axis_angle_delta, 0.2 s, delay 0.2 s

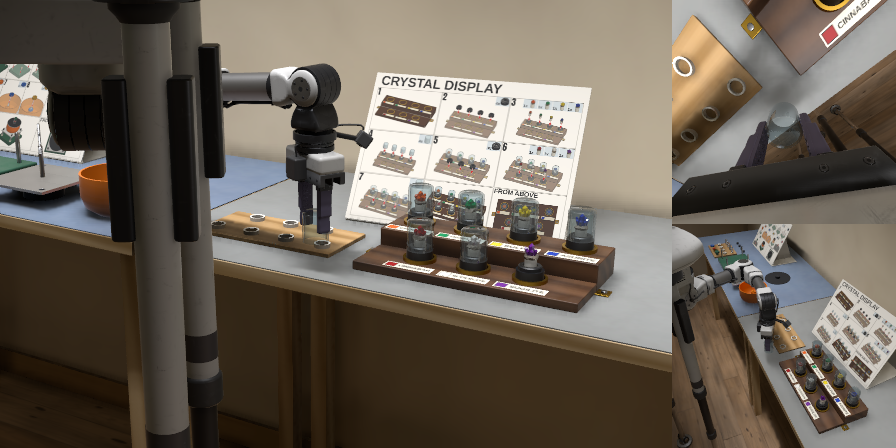R 406 -315 880, 0 0 -100, -86 -51 0, 44. Base. Camera -1148 -323 1355, 96 -2 -29, -2 -100 0

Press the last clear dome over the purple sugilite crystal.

position: -4.3 -9.4 2.6; rotation: -0.15 0.05 0.99 2.1; gripper: 3.4
base: 0.0 0.0 0.0
